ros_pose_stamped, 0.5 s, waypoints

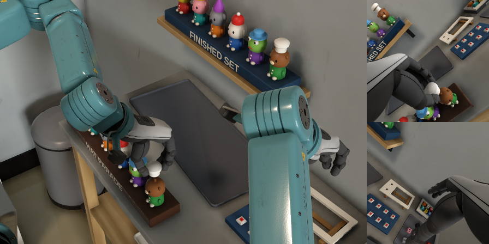R 570 -274 250, 0 0 -100, 100 0 0, 96, tips 15 -12 123, 21 106 124, 4 106 125. L 451 -16 134, 1 0 -100, -100 0 -1, 22, tips 15 -26 124, 24 -63 125, 7 -64 125. Base. Camera 120 -591 832, 43 61 -66, 82 -57 0
right_pose: {position: {x: 0.5697, y: -0.2736, z: 0.2499}, orientation: {x: 0.707, y: 0.707, z: 0.000, w: 0.000}}
right_gripper: {position: 0.0960}
right_thumb: {thumb_x: 0.0150, thumb_y: -0.0120, thumb_z: 0.1231}
right_index: {index_x: 0.0212, index_y: 0.1056, index_z: 0.1243}
right_middle: {middle_x: 0.0040, middle_y: 0.1063, middle_z: 0.1253}
left_pose: {position: {x: 0.4508, y: -0.0163, z: 0.1337}, orientation: {x: -0.707, y: 0.707, z: -0.002, w: 0.002}}
left_gripper: {position: 0.0224}
left_thumb: {thumb_x: 0.0149, thumb_y: -0.0260, thumb_z: 0.1242}
left_index: {index_x: 0.0242, index_y: -0.0630, index_z: 0.1255}
left_middle: {middle_x: 0.0065, middle_y: -0.0639, middle_z: 0.1249}
base: {forward: 0.0000, left: 0.0000, turn_left: 0.000}

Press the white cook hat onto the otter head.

right_pose: {position: {x: 0.5697, y: -0.2737, z: 0.2500}, orientation: {x: 0.707, y: 0.707, z: 0.000, w: 0.000}}
left_pose: {position: {x: 0.4510, y: -0.0164, z: 0.1185}, orientation: {x: -0.707, y: 0.708, z: -0.001, w: 0.000}}
left_gripper: {position: 0.0077}
left_thumb: {thumb_x: 0.0161, thumb_y: -0.0422, thumb_z: 0.1202}
left_index: {index_x: 0.0231, index_y: -0.0548, index_z: 0.1234}
left_middle: {middle_x: 0.0062, middle_y: -0.0564, middle_z: 0.1222}
